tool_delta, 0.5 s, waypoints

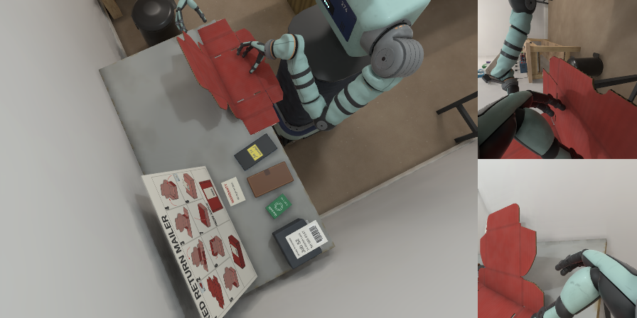R -162 892 663, 47 50 -73, -83 -4 -56, 72, tips 13 -3 105, 18 81 106, 3 82 105. L 29 944 546, -59 73 -35, 49 -2 -87, 68, tips 13 3 105, 29 -72 106, 4 -82 105. Base. Camera 1772, 0 98 18, 100 0 0

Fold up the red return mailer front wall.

R498467482507466448499t500500500i500500500m500499501 L579516448499513502505t500500500i488491499m500500500 B500500500
